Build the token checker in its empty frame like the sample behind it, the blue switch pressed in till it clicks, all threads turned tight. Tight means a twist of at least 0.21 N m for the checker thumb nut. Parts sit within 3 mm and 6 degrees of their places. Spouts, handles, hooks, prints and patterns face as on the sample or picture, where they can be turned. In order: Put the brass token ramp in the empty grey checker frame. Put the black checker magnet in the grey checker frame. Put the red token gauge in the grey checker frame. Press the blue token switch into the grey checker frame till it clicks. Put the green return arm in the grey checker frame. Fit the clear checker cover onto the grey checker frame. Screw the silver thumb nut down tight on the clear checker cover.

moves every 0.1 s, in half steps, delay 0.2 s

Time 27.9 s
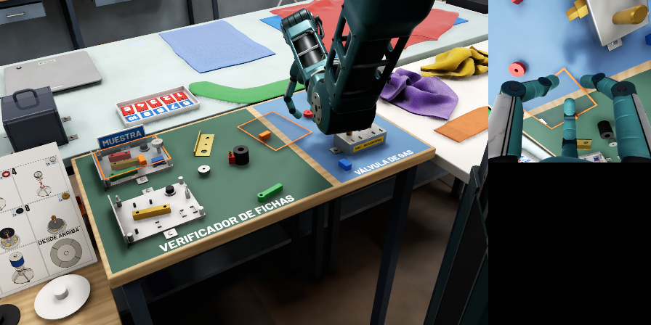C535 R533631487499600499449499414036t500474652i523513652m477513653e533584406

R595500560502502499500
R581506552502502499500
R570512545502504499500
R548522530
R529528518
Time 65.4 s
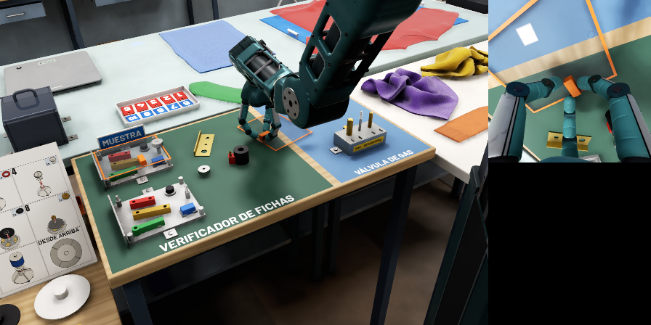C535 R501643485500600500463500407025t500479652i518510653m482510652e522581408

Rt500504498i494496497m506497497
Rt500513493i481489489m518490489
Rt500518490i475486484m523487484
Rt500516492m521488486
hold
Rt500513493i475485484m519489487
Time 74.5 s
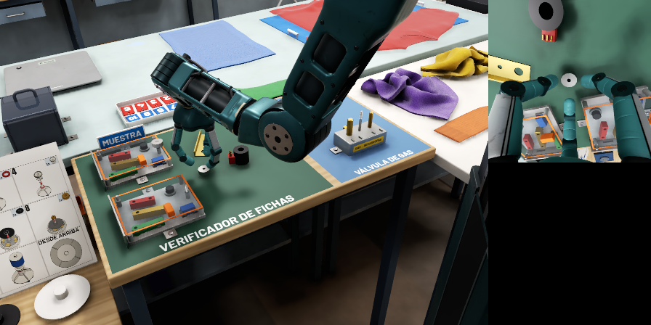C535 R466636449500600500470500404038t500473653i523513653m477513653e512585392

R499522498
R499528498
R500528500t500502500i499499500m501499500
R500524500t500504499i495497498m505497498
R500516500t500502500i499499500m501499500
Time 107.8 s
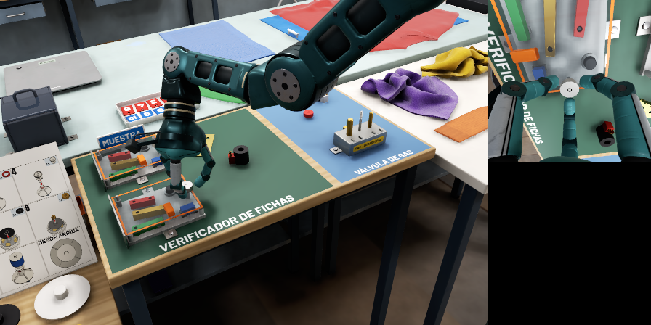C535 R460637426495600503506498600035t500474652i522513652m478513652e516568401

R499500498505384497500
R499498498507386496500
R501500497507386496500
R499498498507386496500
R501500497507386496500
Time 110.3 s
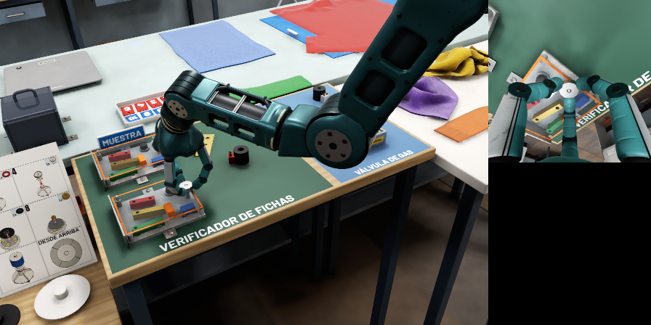C535 R459637426500600500561500421021t500481652i516509651m484509652e529582382

R500498500501590502500
R500498500499600503500
R500498500499602503500t500520489i476487485m525486484
R500498500499602503500t500523488i474485482m528485481
R500498500500602504500t500525486i471484479m530483478
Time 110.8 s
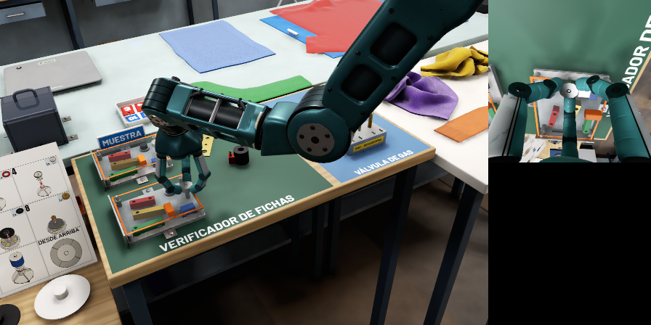C535 R459637426498600500495500400021t500481652i516509651m484509651e522578382

R501498502499602505500m530483478
R501496502496602505500t500520490i477488486m524487485
R501496502496602505500m525486484
R501496502496600505500t500523488i474486483m528485481
R501496502496600505500t500525486i471484480m531483478
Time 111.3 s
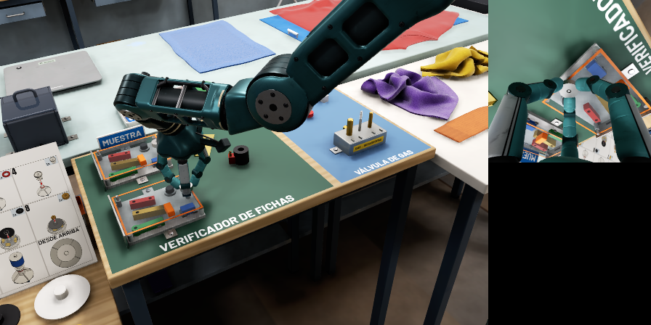C535 R459637426495600502418498442020t500481652i516509651m484509652e509568388

R503496501495602503500i471484480m531483478
R503496501495604503500i471484480m531483478
R503498501493602504500i471484479m531483477
R503498501494602506500
R503496501494604506500
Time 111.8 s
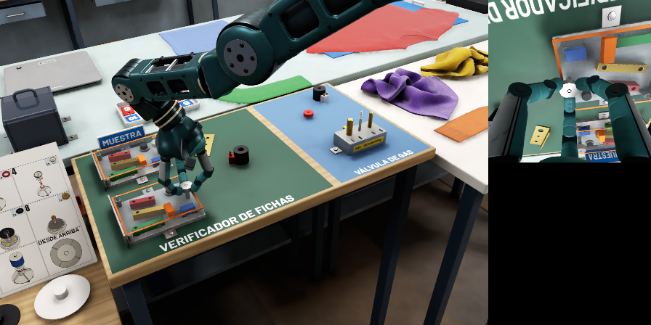C535 R459637426496600503404495528020t500482651i516509651m484509652e499555399

R503496501494602506500
R503498501493602504500i470484479m531484477
R502498499493602504500i470485479m530484478
R502498499496604505500i471485479m530484478
R501498497496604505500i471485479m530485478
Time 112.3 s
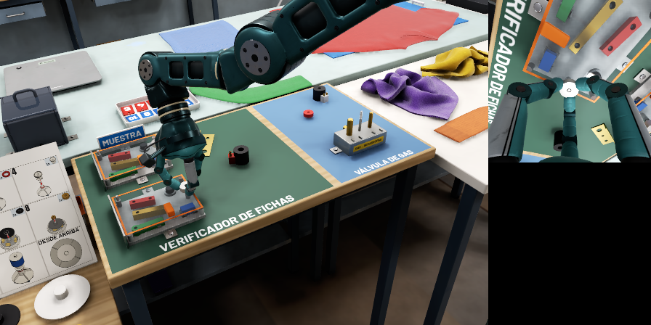C535 R459637426496600503463496593020t500481652i516509651m485509651e505557404

R501498497495598503500t500526485i471485479m529485478
R498498497495572503500i471485480m529485479
R496498498499542503500i470484480m528486480
R497498502499524503500t500523487i468483479m527486481
R498498504499520503500i468483478m528487480
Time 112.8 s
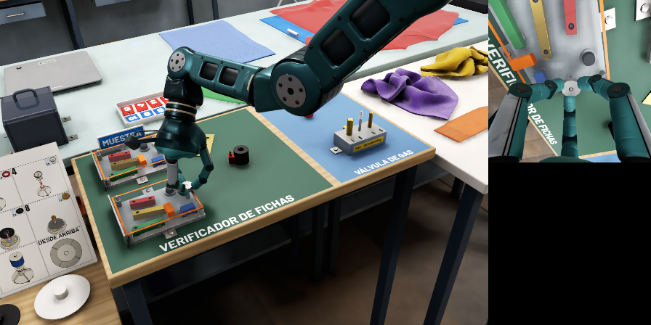C535 R460637425497600501536500593019t500483651i519511652m487508650e518570401

R498498504499520503500i468483478m528487480
R498498504501518502500i468483478m528487480
R498498504500514500500i468483478m528487480
Ri467483478m528488481
Ri467483478m528488481
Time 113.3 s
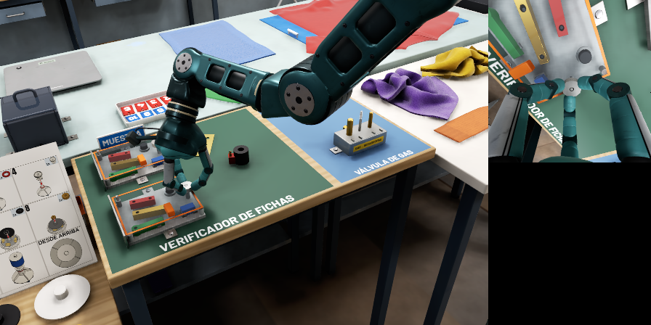C535 R460637425497600501549500587019t500484651i519511652m487508650e521572399

R500500500500500500500i467483478m529488481
Ri467483477m529489480
Ri467483477m529489480
Rt501521487i467483477m529489480
Rt501521488i467483478m529490481
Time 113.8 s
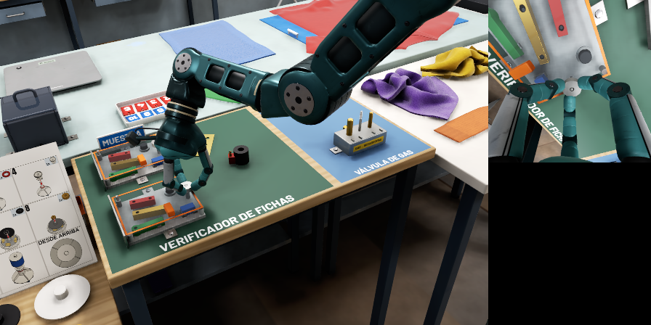C535 R460637425497600501548500587019t500484651i519511652m487508650e521572398

R499500503500508500500t501521488i467483478m529490481
R499498505500522500500t501521488i467483477m529490481
R497498506499536503500t501521488i467483477m529490481
R498498508498544501500t501521488i467483477m529490481
R498498508498538501500t501521488i467483477m530491481
R498498508500524500500t501521488i467483477m529491481
Rt501521488i466483477m529491481
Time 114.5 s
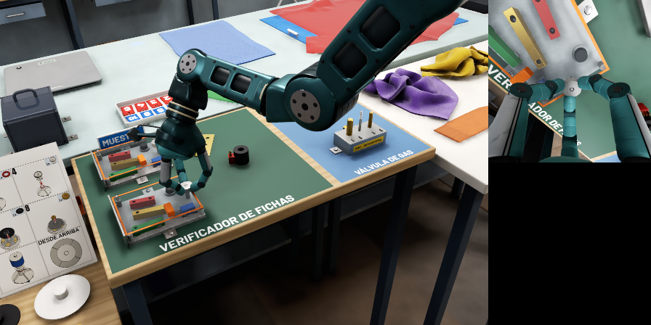C535 R460637425497600501564501577019t500483651i519511652m486508650e523575397

Rt501521488i466483477m530491481
Rt501521488i466483476m530491481
R501500502500500500500t501521488i466483476m530491481
Rt501521488i466483476m530492481
Rt501520488i466483476m530492481
Rt501520489i466483477m530492482
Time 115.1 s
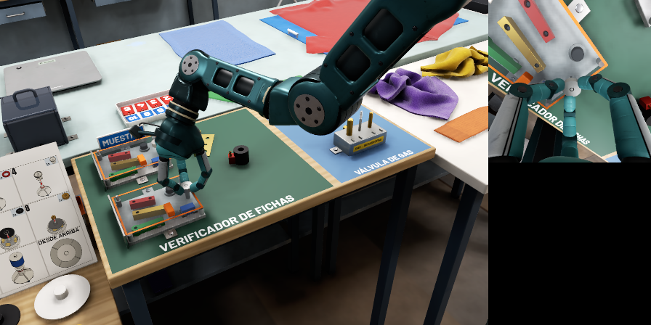C535 R459637425498600501569501572020t500483651i519511652m486508650e524575396

R500500500500500500500t501520489i466483476m530493482
Rt501520489i466483476m530493482
Rt501520489i466483476m530493482
Rt501519489i466483476m530493482
Rt501516492i471486482m524492486
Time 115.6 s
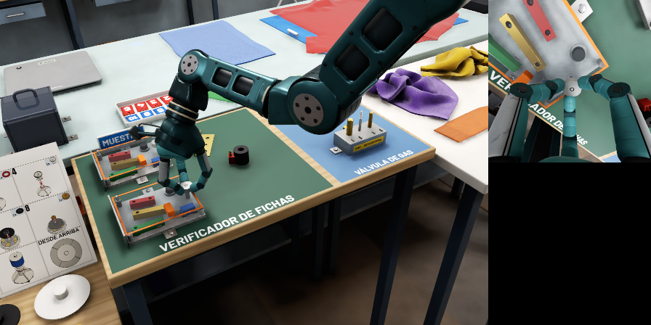C535 R459637425498600501567501574020t500484651i519511652m486508650e524575396

R500500504500508500500t500506497i488494495m510498496
R500498507500512500500t500499500i500500501m499500500
R498498508t500499500i501500500
R499500505500506500500t500499500i501501500m499500500
Rt500500499i502501499m499500499
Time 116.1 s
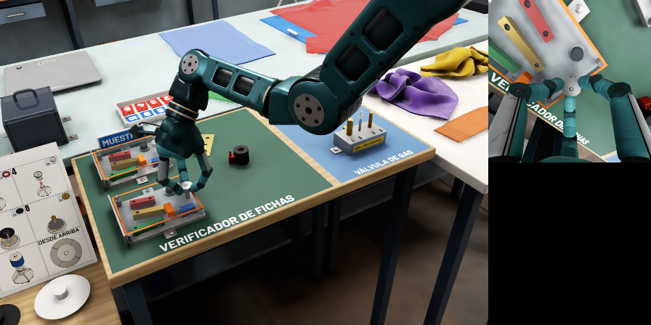C535 R459637425498600501570501571024t500481652i520512653m484509651e524575396

Rt500496499i504502499m496502499
Rt500495500i503501500m494503500
Rt500494500m494504501
Rt500497501m496502502
hold
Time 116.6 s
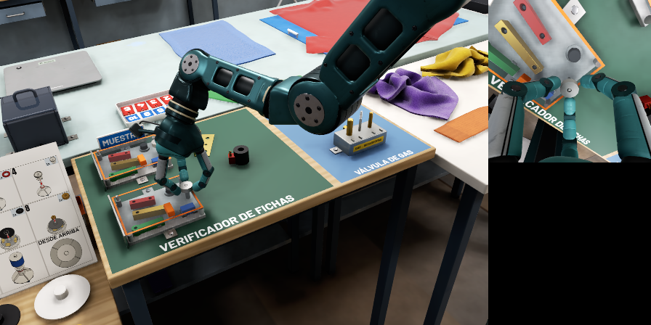C535 R459637426498600501571501570033t500476652i523513652m479512651e524575396

hold
R500482500
R500462500
R498442501
R497434502
R490432506
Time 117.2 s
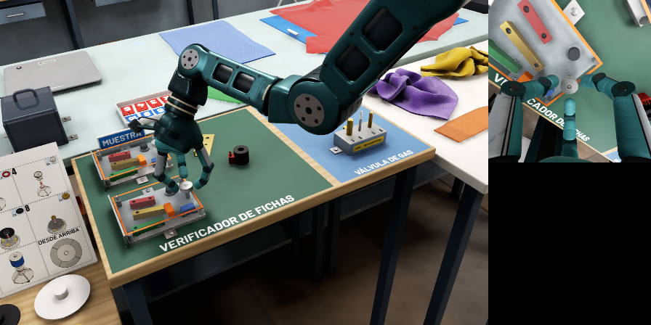C535 R459633426498600501571501570037t500474652i523514653m477514653e524575396

R482440513
R473462518500500500500
R468486521
R478498513
hold
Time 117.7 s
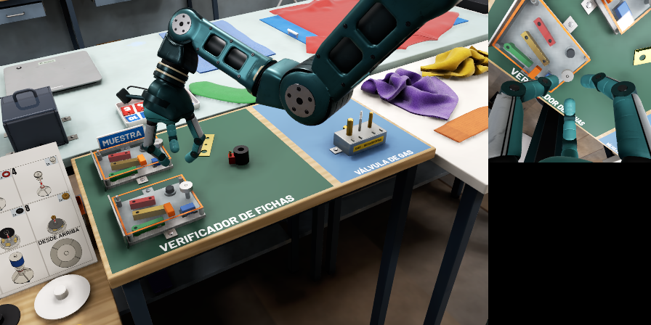C535 R455618429497600501571501570037t500474652i523514653m477514653e519571400

hold
hold
hold
hold
hold
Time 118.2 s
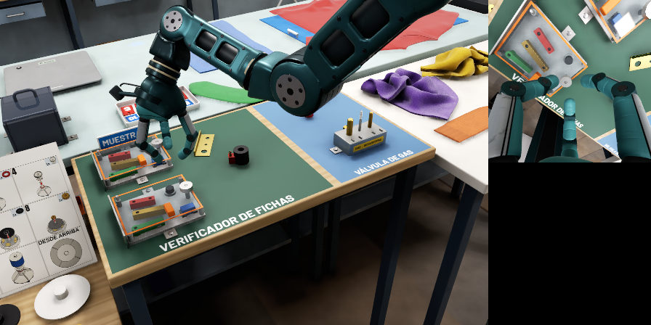C535 R453618430497600502571501570037t500474652i523514653m477514653e518570400

hold
R500500500
hold
hold
hold
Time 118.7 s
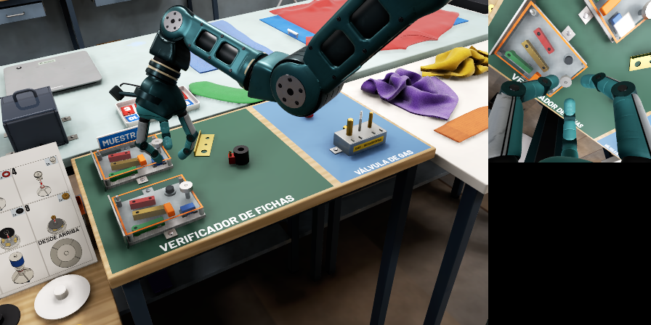C535 R453618430497600502571501570037t500474652i523514653m477514653e518570400

hold
hold
hold
hold
hold
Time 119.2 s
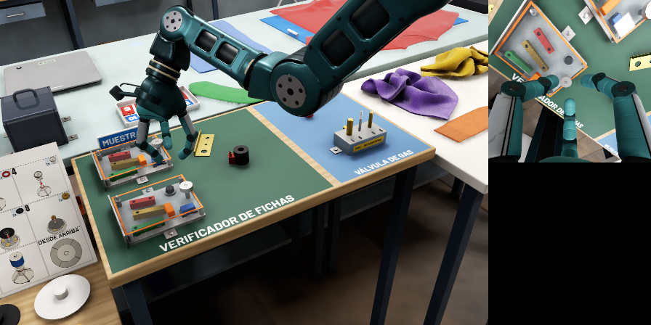C535 R453618430497600502571501570037t500474652i523514653m477514653e518570400

done
